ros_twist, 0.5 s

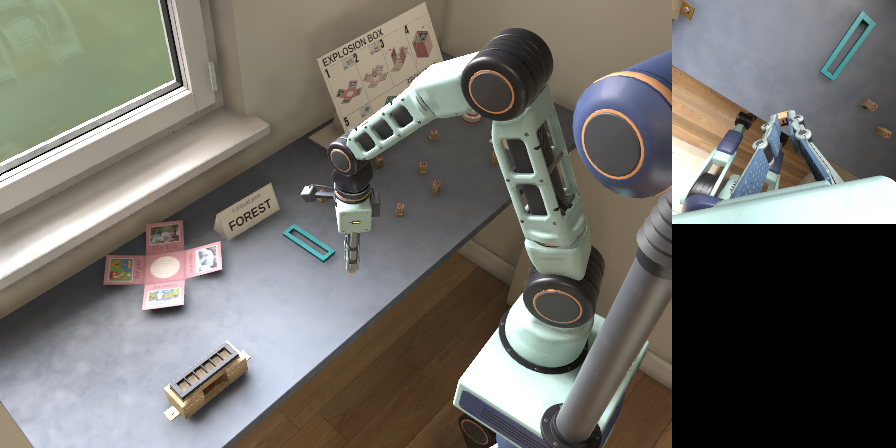R 428 18 126, 0 -1 -100, 69 -72 1, 15. Base. Camera -90 722 1108, 44 -55 -71, -78 -62 0

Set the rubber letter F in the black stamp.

twist: {linear: {x: 0.068, y: 0.255, z: -0.001}, angular: {x: 0.01, y: -0.01, z: 0.65}}
gripper: {position: 0.000}
cmd_vel: {linear: {x: 0.000, y: 0.000}, angular: {z: 0.000}}
